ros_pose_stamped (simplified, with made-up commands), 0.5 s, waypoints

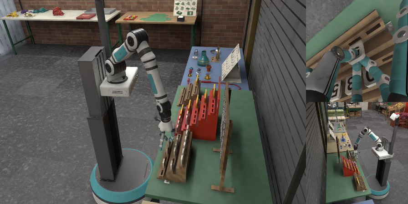R 444 -295 95, 10 -1 -99, 99 -8 10, 5, tips 0 -10 146, 100 -32 140, 6 8 146, -7 9 146, -100 -33 140. Base. Camera 569 -1501 1144, -15 83 -54, 99 15 -5
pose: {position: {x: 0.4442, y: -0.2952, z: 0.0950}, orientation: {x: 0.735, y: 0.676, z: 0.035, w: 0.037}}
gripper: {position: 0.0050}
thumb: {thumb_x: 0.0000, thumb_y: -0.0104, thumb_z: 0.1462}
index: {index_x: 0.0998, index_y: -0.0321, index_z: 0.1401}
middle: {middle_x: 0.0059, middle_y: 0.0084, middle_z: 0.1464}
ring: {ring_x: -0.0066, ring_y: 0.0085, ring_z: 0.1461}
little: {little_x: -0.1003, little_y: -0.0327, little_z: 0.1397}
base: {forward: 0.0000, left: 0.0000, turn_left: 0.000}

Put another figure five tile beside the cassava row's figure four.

pose: {position: {x: 0.4869, y: -0.2268, z: 0.1506}, orientation: {x: 0.736, y: 0.676, z: 0.026, w: 0.028}}
gripper: {position: 0.0000}
thumb: {thumb_x: 0.0000, thumb_y: 0.0032, thumb_z: 0.1379}
index: {index_x: 0.0929, index_y: -0.0298, index_z: 0.1442}
middle: {middle_x: -0.0015, middle_y: -0.0018, middle_z: 0.1387}
ring: {ring_x: 0.0002, ring_y: 0.0000, ring_z: 0.1399}
little: {little_x: -0.0999, little_y: -0.0327, little_z: 0.1403}
base: {forward: 0.0000, left: -0.0001, turn_left: 0.000}
